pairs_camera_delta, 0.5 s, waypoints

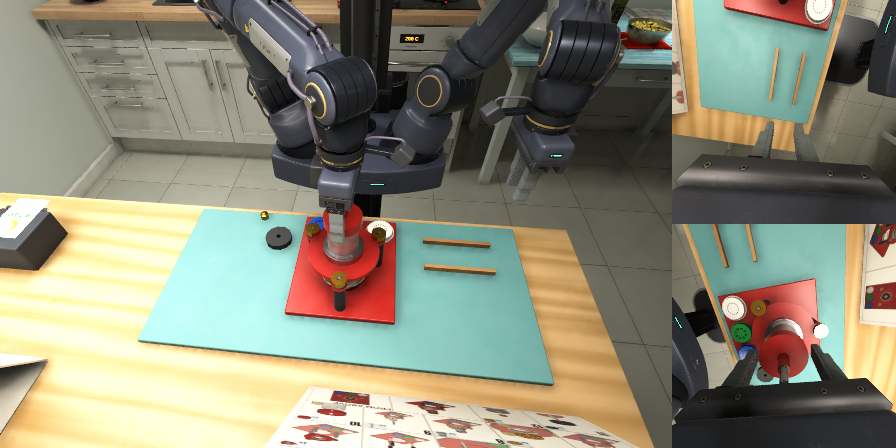R 11 -11 618, 2 68 73, -20 72 -66, 76. L 308 -63 626, 3 68 73, 3 -73 68, 28. Base. Camera 1495, -3 -68 -73

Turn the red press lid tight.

R: position x=+0 y=+0 z=+0 rotation rx=-1.1 ry=-30.1 rz=-33.1 grip=-24 | base forward=+0 left=+0 turn_left=+0.0
